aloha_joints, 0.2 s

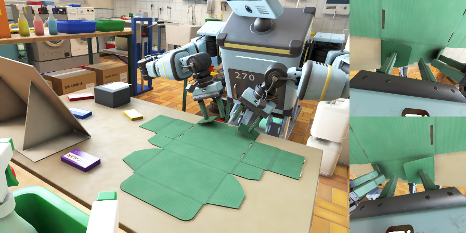R joints 103 36 -68 121 82 -83 80, 434 -57 42, -1 39 -92, 0 -92 -39, 60. L joints 120 39 -88 122 88 -69 82, 435 58 40, 0 -38 -93, 0 -93 38, 60. Torso joints 260. Base. Camera 1285 276 415, -79 -47 -39, -53 85 5
[2.093, 0.678, -1.528, 2.121, 1.542, -1.208, 1.427, 0.54, 1.800, 0.631, -1.190, 2.117, 1.439, -1.454, 1.396, 0.54, 0.260, 0.000, 0.000, 0.000]

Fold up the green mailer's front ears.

[2.232, 0.667, -1.505, 2.101, 1.678, -1.361, 1.431, 0.54, 1.935, 0.608, -1.166, 2.098, 1.547, -1.616, 1.435, 0.54, 0.261, 0.000, 0.000, 0.000]
